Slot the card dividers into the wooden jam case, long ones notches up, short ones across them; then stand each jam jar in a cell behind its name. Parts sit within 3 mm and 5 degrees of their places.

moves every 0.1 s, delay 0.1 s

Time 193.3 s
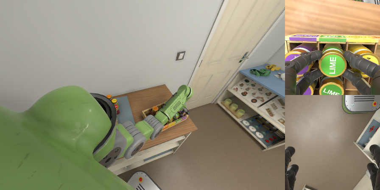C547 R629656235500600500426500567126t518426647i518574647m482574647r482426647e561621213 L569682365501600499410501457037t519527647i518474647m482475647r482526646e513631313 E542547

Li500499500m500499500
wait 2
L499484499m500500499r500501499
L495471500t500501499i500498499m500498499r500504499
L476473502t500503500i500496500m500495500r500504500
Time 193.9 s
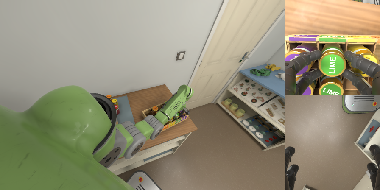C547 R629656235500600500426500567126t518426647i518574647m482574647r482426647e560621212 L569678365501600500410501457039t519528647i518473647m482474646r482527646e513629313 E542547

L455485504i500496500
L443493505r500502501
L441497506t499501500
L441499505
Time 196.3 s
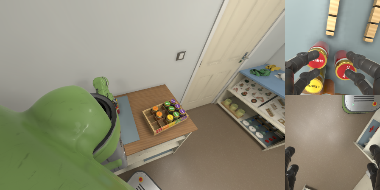C547 R629656235500600500426500567126t518426647i518574647m482574647r482426647e561621213 L430675379501600499410501456046t518531646i518469646m482469646r482531646e457632311 E542547

L444500505
L444500505501500502500
L443500504
L443499504
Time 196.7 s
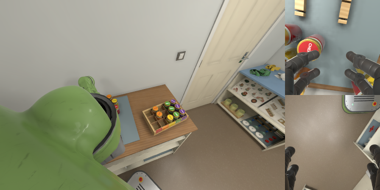C547 R630656235500600500426500567126t518426647i518574647m482574647r482426647e562621213 L406676381501600499410500457046t518531646i518469646m482469646r482531646e444627318 E542547

L445499504
L453499504
L464499502
L480499501502500501500
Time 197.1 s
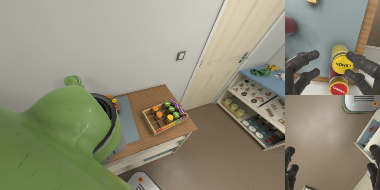C547 R630656235500600500426500567126t518426647i518574647m482574647r482426647e562621213 L385676383501600499410500456046t518531646i518469646m482469646r482531646e432618324 E542547

hold
hold
L501498499
hold
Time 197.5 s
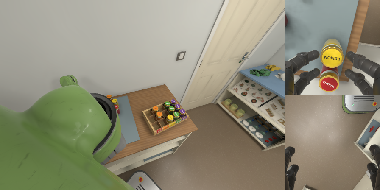C547 R630656235500600500426500567126t518426647i518574647m482574647r482426647e562621213 L381676383500600501410500457046t518531646i518469646m482469646r482531646e431617324 E542547

hold
hold
L501500498
hold
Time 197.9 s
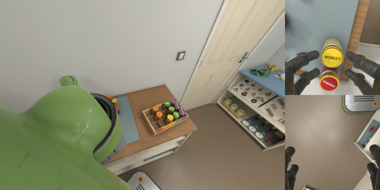C547 R630656235500600500426500567126t518426647i518574647m482574647r482426647e562621213 L381676383500600501410500456046t518531646i518469646m482469646r482531646e431617324 E542547

hold
hold
L501505499
L501512498t500497500i500502500m500502500r500498500
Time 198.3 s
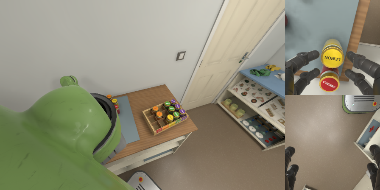C547 R630656235500600500426500567126t518426647i518574647m482574647r482426647e562621213 L381677383500600501410500456046t518531646i518469646m482469646r482531646e431618324 E542547

L501515498t500495500i500505500m500505500r500495500
L500514498
L500508498t500495500i500504500m500505500r500495500
L500502498t500495500i500504500m500504500r500495500
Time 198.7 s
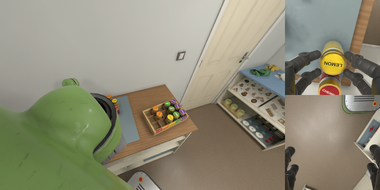C547 R630656235500600500426500567126t518426647i518574647m482574647r482426647e562621213 L382683383500600500410500457037t518526646i518473646m482473646r482527646e432619324 E542547

L501500499t501500500i500504500m500501500r500501500
L501501499t500499500i500500501r500499500
L501500499t500493498i500509498m500510498r500490498
L500499499t500485495i500517494m500519494r500479493
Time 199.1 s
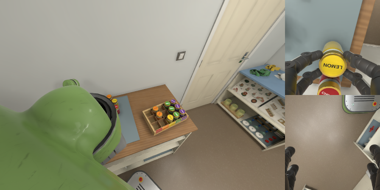C547 R630656235500600500426500567126t518426647i518574647m482574647r482426647e562621213 L382684383500600501410500457034t518525647i518475647m482474646r482526647e432619324 E542547

L500498499t500482493i500524490m500525490r500474490
L500495498
L501483498m500524491r500476491
L504470499
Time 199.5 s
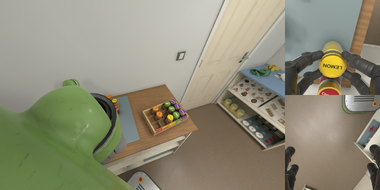C547 R630656235500600500426500567126t518426647i518574647m482574647r482426647e562621212 L382683383500600501410500457029t519522646i518477646m482476646r482524646e432619323 E542547

L512458499
L522454499
L534459499
L544468500
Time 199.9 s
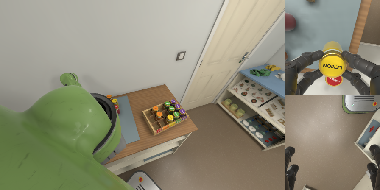C547 R630656235500600500426500567126t518426647i518574647m482574647r482426647e562621213 L389666383499600501410500456029t519522646i518477646m482476646r482524646e437619322 E542547

L550478500
L552485501
L554491500
L555495500499500499500
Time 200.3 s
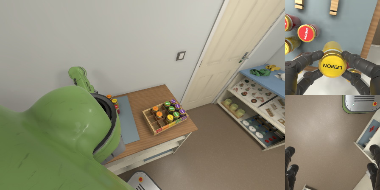C547 R630656235500600500426500567126t518426647i518574647m482574647r482426647e562621212 L409658383499600501410500456029t519522646i518477646m482476646r482524646e448621319 E542547

L555498500
L555498500
L555498500
L555499499
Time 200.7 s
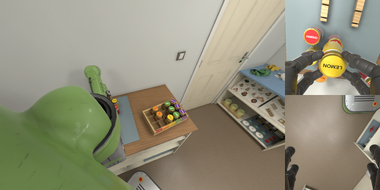C547 R629656235500600500426500567126t518426647i518574647m482574647r482426647e561621213 L432658384499600501410500456029t519522646i518477646m482476646r482524646e459623316 E542547

L555499499
L555498500
L554498500
L554499500
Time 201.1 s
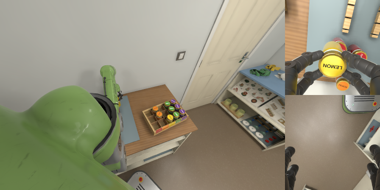C547 R629656235500600500426500567126t518426647i518574647m482574647r482426647e561621213 L456658385499600501410499456029t519522646i518477646m482476646r482524646e468623313 E542547

L554499499
L554498500
L554499500
L554499500
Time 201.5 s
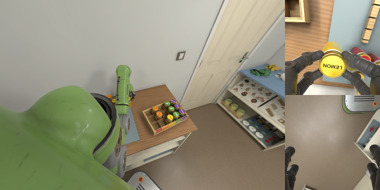C547 R629656235500600500426500567126t518426647i518574647m482574647r482426647e561621213 L479658385499600500410499456029t519522646i518477646m482476646r482524646e477623313 E542547

L553498499
L553498499
L553498500
L553499500
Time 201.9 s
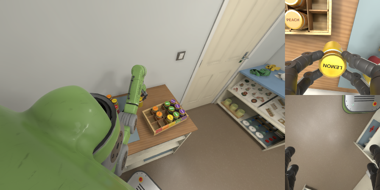C547 R629656235500600500426500567126t518426647i518574647m482574647r482426647e561621212 L502658385499600500410499456029t519522646i518477646m482476646r482524646e486623316 E542547

L553498500
L554498500t499484495i501523491m501524491r501476491
L554498500i501523491m501524491r501476491
L552498499i501523491m501524491r501476491
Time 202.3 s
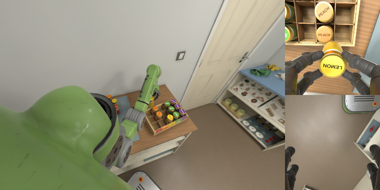C547 R629656235500600500426500567126t518426647i518574647m482574647r482426647e561621212 L525658386499600500410499456029t519522646i518477646m482476646r482524646e497623321 E542547

L544497499i501523491m501524491r501476491
L532497499i501523491m501524491r501476491
L517498499i501523491m501524491r501476491
Li501523491m501524491r501476491
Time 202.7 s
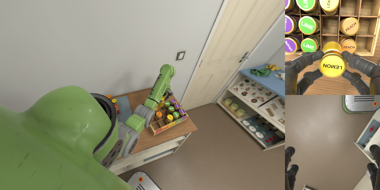C547 R629656235500600500426500567126t518426647i518574647m482574647r482426647e560621212 L542658386499600500410499456029t519522646i518477646m482476646r482524646e504621324 E542547

Li502523491m502524491r502476491
Li502523491m502524491r502476491
Lt499484494i502523491m502524491r502476491
L499498500i502523491m502524491r502476491
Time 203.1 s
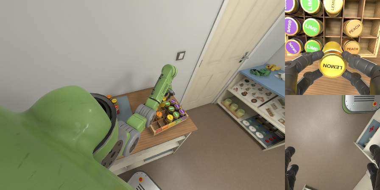C547 R629656235500600500426500567126t518426647i518574647m482574647r482426647e561621212 L543658386500600500410500456029t519522646i518477646m482476646r482524646e505622324 E542547

L499502499i502523491m502524491r502476491
L499511497i502523491m502524491r502476491
L498520497i502523491m502524491r502476491e497510495
L498525498i502523491m502524491r502476491
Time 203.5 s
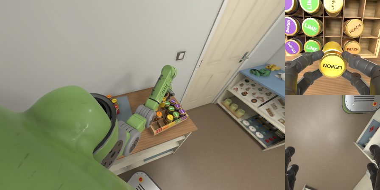C547 R629656235500600500426500567126t518426647i518574647m482574647r482426647e560621212 L543662386500600500410500456029t518522646i518477646m482476646r482524646e504624323 E542547

L499526499i502523491m502524491r502476491
L500525499i502523491m502524491r502476491
L500524499i502523491m502524491r502476491
L499526499i502523491m502524491r502476491
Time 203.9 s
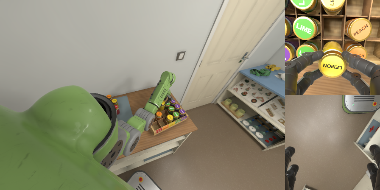C547 R629656235500600500426500567126t518426647i518574647m482574647r482426647e561621212 L543673386499600500410500456029t518522646i518477646m482476646r482524646e503629321 E542547

L499523499i502523491m502523491r502476491
L499516498i502523491m502523491r502476491
L499508498i502523491m502524491r502476491
Li502523491m502524491r502476491
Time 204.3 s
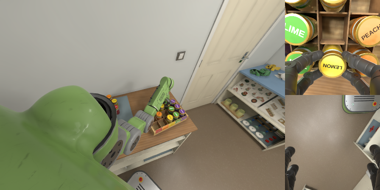C547 R629656235500600500426500567126t518426647i518574647m482574647r482426647e561621212 L543683385500600500410500456029t518522646i518477646m482476646r482524646e502631320 E542547

L499500499t500492497i501512496m501512496r501487496
Lt500500501i500501500m500501500r500499500
Lt500501500i500499500m500499500r500501500
Lt500501500i500499500m500499500r500501500
Lt500502500i500499500m500499500r500502500
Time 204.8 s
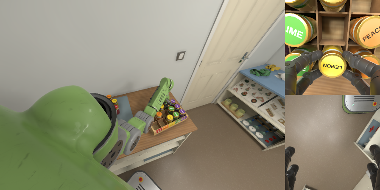C547 R629656235500600500426500567126t518426647i518574647m482574647r482426647e561621213 L543683386500600500410500456035t519525647i518475646m482474646r482526646e502631320 E542547

Lt500502500i500499500m500499500
Li500499500m500499500r500502500
Li500499500m500499500r500502500
hold
Lr500503500
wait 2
L499484499e501502504
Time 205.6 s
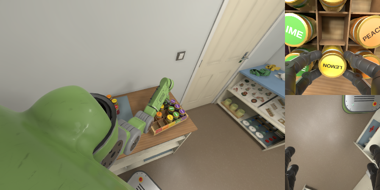C547 R629656235500600500426500567126t518426647i518574647m482574647r482426647e561621212 L543683386500600500410500456037t519526647i518474646m482473646r482527646e502631320 E542547

L495471500t500502500i500498500m500497500r500505501e500499505
L476473503t500504500i500496500m500495500
L455484506t500504500i500496500m500497500
L444494507i500497500r500501500
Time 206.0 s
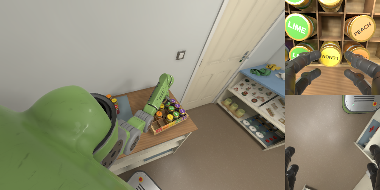C547 R629655235500600500426500567126t518426647i518574647m482574647r482426647e560620212 L536673386500600501410500456042t519529647i518471646m482469646r482531646e498632321 E542547

L442497509
L441500509t500501500
L443501508
L443501508
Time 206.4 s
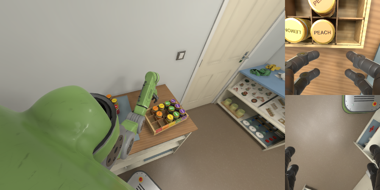C547 R629655235500600500426500567126t518426647i518574647m482574647r482426647e561620213 L512673390501600500410501456046t519531647i518469646m482469646r482532646e488634320 E542547

L443501508
L443502507
L443502507
L443501508
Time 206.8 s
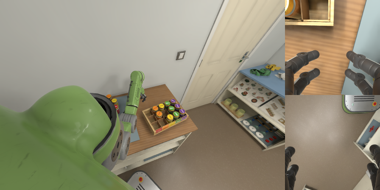C547 R629655235500600500426500567126t518426647i518574647m482574647r482426647e561620213 L488674394500600500410501456046t519531647i518469646m482469646r482532646e478634320 E542547

L444501508
L444502507
L444501507
L443501507
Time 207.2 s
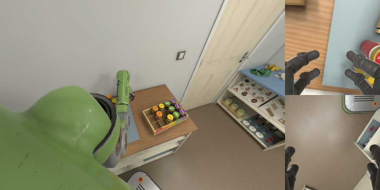C547 R629655235500600500426500567126t518426647i518574647m482574647r482426647e561620212 L464675397500600500410500456046t519531647i518469646m482469646r482532646e468632324 E542547

L445501507
L453501506
L464500504
L480499501
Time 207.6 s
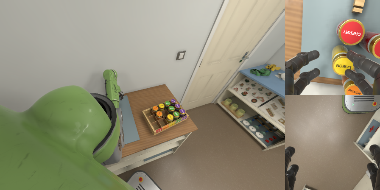C547 R629655235500600500426500567126t518426647i518574647m482574647r482426647e561620212 L442676400501600500410500456047t519531647i518469646m482469646r482532646e460629327 E542547

hold
hold
hold
hold
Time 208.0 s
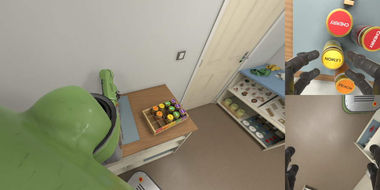C547 R629655235500600500426500567126t518426647i518574647m482574647r482426647e561620212 L439676401500600500410500456047t519531647i518469646m482469646r482532646e459629328 E542547

hold
L499506500
L499512500t500497500i500502500m500502500r500497500
L499515499t500495500i500505500m500504500r500495500
